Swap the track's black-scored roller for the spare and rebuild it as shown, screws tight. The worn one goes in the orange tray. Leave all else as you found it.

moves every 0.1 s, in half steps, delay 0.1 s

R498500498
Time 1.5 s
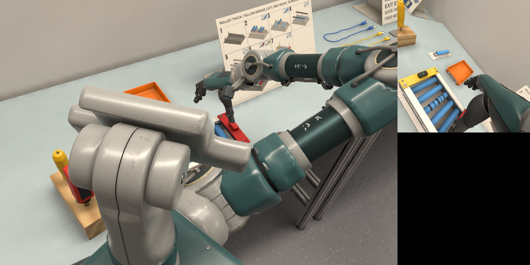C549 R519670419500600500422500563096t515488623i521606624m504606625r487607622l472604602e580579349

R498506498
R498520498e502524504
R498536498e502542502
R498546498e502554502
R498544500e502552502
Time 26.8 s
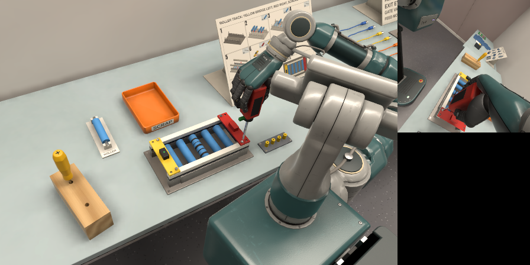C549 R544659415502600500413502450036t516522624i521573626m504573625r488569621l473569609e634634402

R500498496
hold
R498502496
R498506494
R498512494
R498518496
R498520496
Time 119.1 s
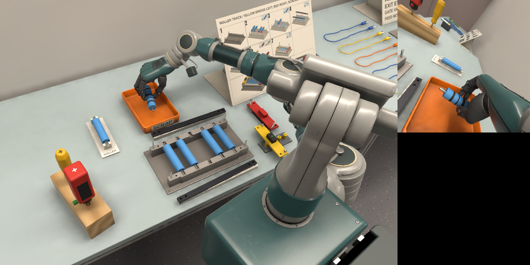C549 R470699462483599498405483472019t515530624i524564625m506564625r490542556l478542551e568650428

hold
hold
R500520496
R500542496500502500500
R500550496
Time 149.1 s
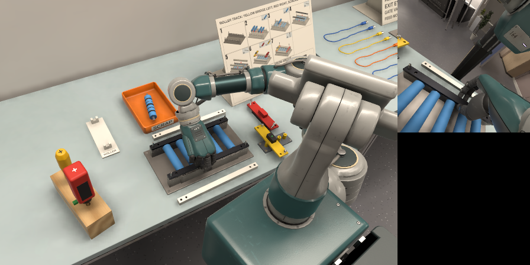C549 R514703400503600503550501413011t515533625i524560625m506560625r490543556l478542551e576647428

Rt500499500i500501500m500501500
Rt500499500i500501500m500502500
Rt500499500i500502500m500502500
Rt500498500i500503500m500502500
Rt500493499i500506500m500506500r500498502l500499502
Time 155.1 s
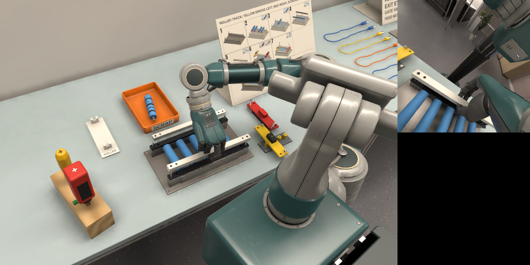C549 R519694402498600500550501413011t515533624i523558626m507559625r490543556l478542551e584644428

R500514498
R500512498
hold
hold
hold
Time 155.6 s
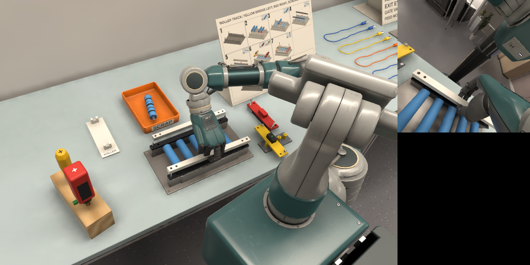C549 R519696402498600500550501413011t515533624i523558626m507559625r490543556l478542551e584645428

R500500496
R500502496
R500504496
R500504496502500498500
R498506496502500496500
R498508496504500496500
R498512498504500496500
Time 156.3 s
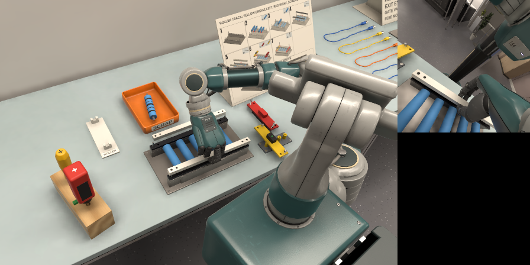C549 R519697402500600501550501413011t515533624i523558626m507559625r490543556l478542551e583645428

R500512498502500496500
R500512498e496500500
R500510498e498498500
hold
hold
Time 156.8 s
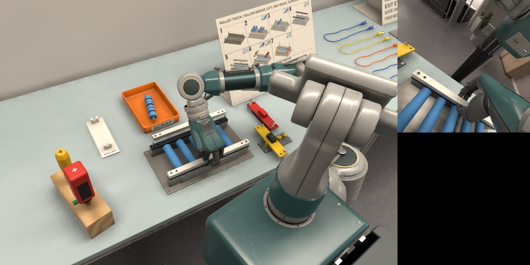C549 R519700402502600502550501413011t515532624i523558626m507558625r490543556l478542551e582646428

hold
Rt501513496i499493497m499494497
Rt500504499i500498499m500498499
Rt500499500i500501500m500501500
Rt500499500i500501500m500501500
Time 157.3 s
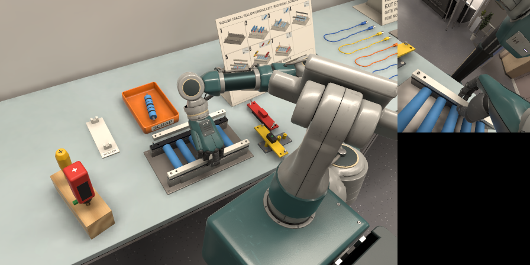C549 R519700402502600502550501413013t515531624i524559626m506559625r490543556l478542551e582646428

Rt500499500i500502500m500502500
Rt500498500i500502500m500503500
Rt500495500i499507500m500507500r500499501l500499501
Rt500494500i500507500r501497503
Rt500497500r500498506l501498505
Rt500501500l501499503
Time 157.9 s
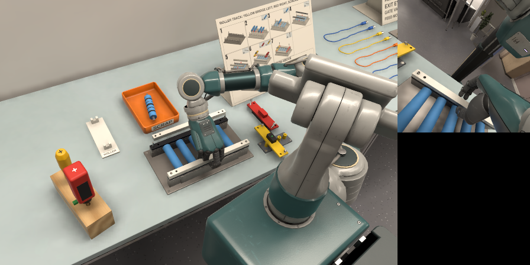C549 R519701402502600502550501413027t515525624i523567626m506567625r490540558l478541552e582646428

R500496498t500499500i500502500m500502500r500500503l501499506
R498476498502502500500t500499500m500502500r500500502
R498454502502510500500m500502500r500500502l500499504
R492454514500538500500r500500502
R490470530500570500500r500500502
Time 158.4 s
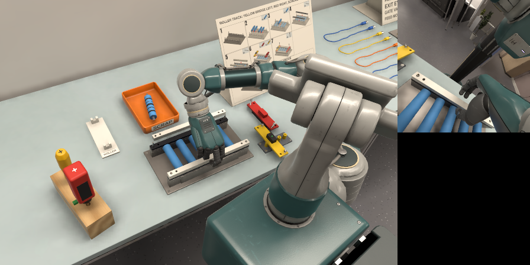C549 R519695403502600503546502411030t515525624i524569626m506569625r490540564l478539559e584643428

R486486542500590500500r500500502e560490490
R486494546500596502500e566490486
R482498546500598502500e568496482
R482500544500600502500e564500480
R482500546502600502500e564494478
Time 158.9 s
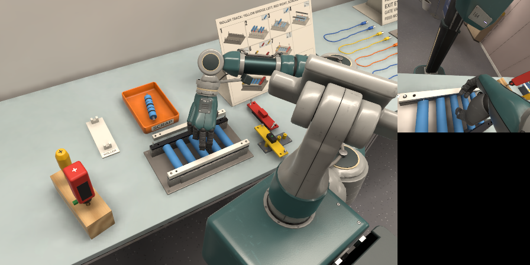C549 R515692414502600501469501405030t515525624i524569626m506569625r490540566l478539560e599642424

R484500546502598502500e564492476
R484498544502598502500
R484500544502598502500
R484500544502600500500
R484498544502598500500
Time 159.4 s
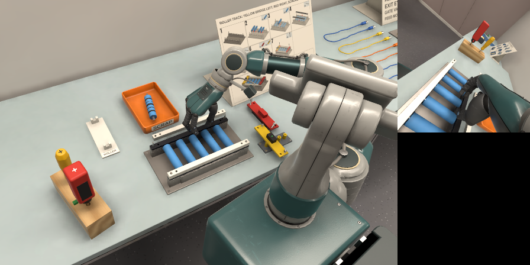C549 R511692426501600500408501461030t515525624i524569626m506569625r490540566l478539560e612640419

R482498542502596502500
R482498542504596502500
R482500542504596500500e488492508
R482500542502598500500
R482502544502598500500
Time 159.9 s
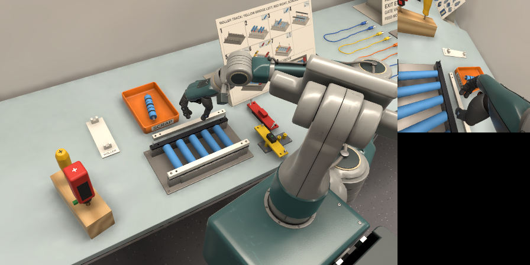C549 R507692437500600500410500543030t515525624i524569626m506570625r490540566l478539560e610638420

R482508540502592500500
R486530530504568498500
R492552516504542498500
R498562506502520498500
R500550500
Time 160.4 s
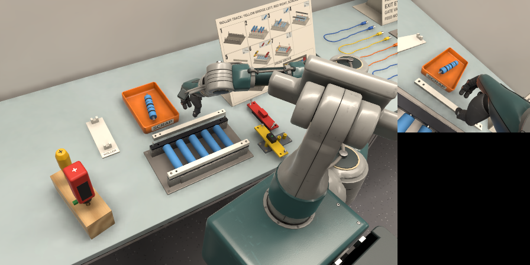C549 R504699446500600501449499586030t515525624i524569626m506570625r490540566l478539560e600643424

R500528498
R500512496
hold
hold
hold
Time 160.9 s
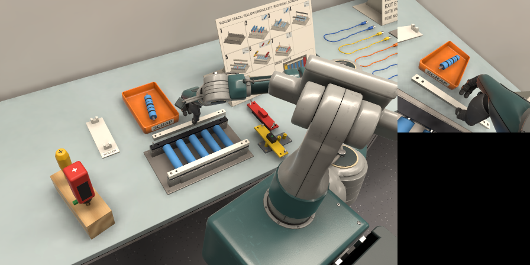C549 R504704446500600501450499587030t515525624i524569626m506570625r490540566l478539560e599645424

R498514498e500500500
R498530498e498506500
R500538496e496510500
R500532496
R500518498
hold
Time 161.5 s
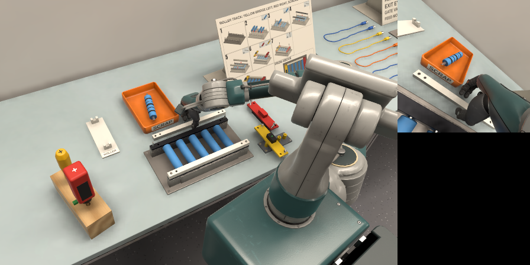C549 R504711446500600501450499587030t515525624i524569626m506570625r490540566l478539560e598647424

hold
Rt500502500i500495499m500497500
Rt500505500i500493499m500495500
Ri500494500m500495500
Rt500504500i500496500m500495500
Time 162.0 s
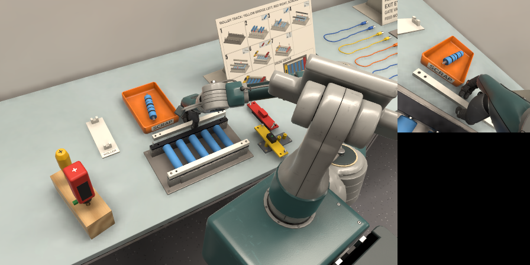C549 R504712446500600501450499587021t515528624i524563625m506565625r490540566l478539560e598647424

Rt500504500i500495500m500495500
Rt500504500i500495500m500495500
Rt500504500i500495500m500495500
Rt500499500i500500499m500494500
Rt500504499i499497499m500498499
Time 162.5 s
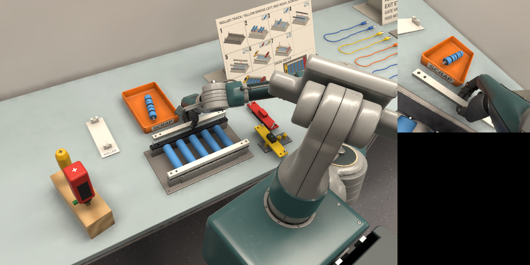C549 R504712446500600501450499587014t515530625i524559626m506559626r490540566l478539560e598647424

Rt501512496i499495498m500497497r500501498l501501498
Rt502519494i499492497m499495496r500500497
Rt502519494i499491497m499493496r500500497l501500497
R500496496t502517495i498491497r500500497l501500497
R500478496r500500497
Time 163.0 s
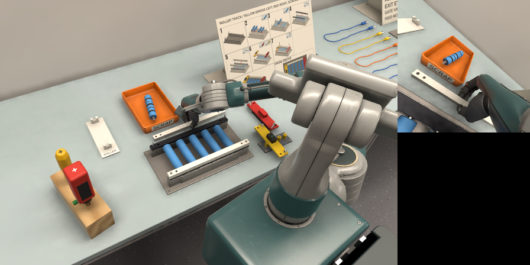C549 R504712446500600501450499587011t515533624i524558625m506559625r490540562l479539556e598647424

R500458496r500500497l500500498
R500438498r500500497l500500498
R498428494
R498424478502500498500m500493497r500501498l500501498
R498432458e500474502
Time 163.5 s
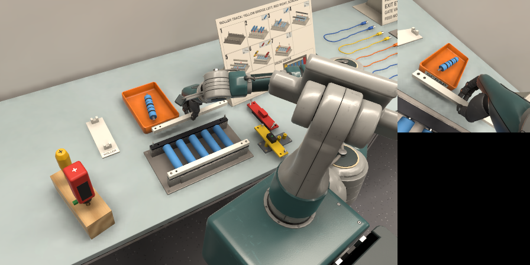C549 R504697445500600502450499587011t515533624i524558625m506559625r490540558l479540553e600642424

R498452434502500496500e490480504
R498476422502500494500r500501499l500501498e482490506
R498494430e482496506
R498498450502500496500
R498500472r499501499
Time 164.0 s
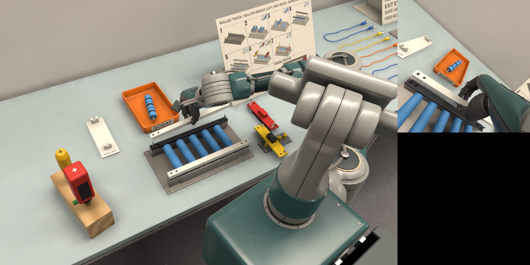C549 R504691430503600504450498587011t515533624i524558625m506559625r490542557l478541551e596639425

hold
hold
hold
hold
R500504498498500504500
R500508500498502506500
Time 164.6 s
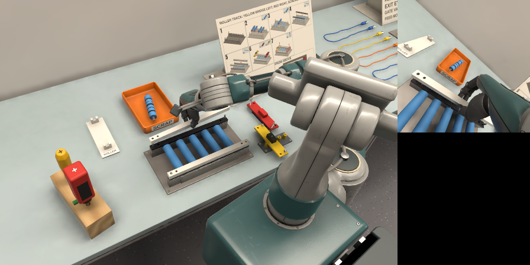C549 R504692428503600503450499587011t515533624i524558625m506559625r490542556l478541551e596639426

R502510498
R500508498
R500512496
R498514498
R500512496
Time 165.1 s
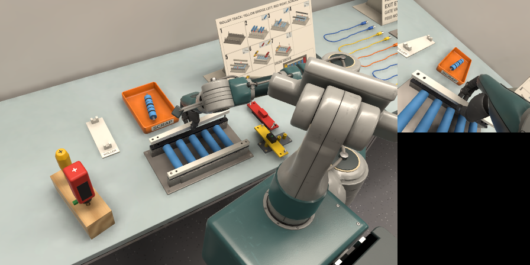C549 R504695429501600503451498587011t515533624i524558625m506559625r490542556l478541551e597641425

hold
hold
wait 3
R500496498
hold
hold
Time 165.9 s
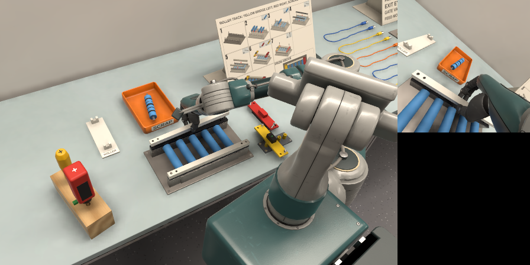C549 R504695428501600503451498587011t515533624i524558625m506559625r490542556l478541551e597641425

hold
R500500498
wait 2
R500502498
R500506498500500504500
R502510498498500506500i498490497m499494498
R502510498
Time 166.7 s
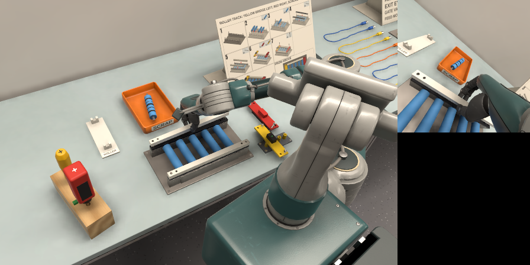C549 R504697429499600502451498587011t515533624i523558625m506559625r490542556l478541551e598642425

R500510498498500504500
R500512498
R500512498
hold
hold
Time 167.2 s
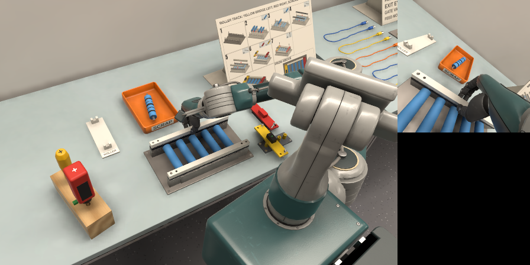C549 R504699429497600501451498587011t515533624i523558626m506559625r490542556l478541551e599643424

hold
Rt501512496i499492497m500495498
Rt500504499i500497499m500498499
Rt500499500i500501500m500501500
Rt500499500i500502500m500502500
Rt500499500i499502500m500502500
Rt500498500i500502500m500502500
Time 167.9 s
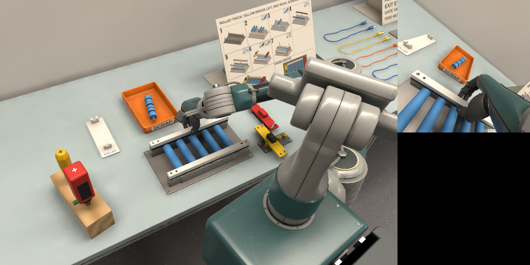C549 R504699429497600501451498587015t515531624i524560626m506561626r490542556l478541551e599643424

Rt500495500i500507500m500506500r500499501l500499501
Rr500497503l501497503
Rt501498500r500499506l500499504
Rr500499505l500499503
R500496496t500499500i500501500m500502500l500501504
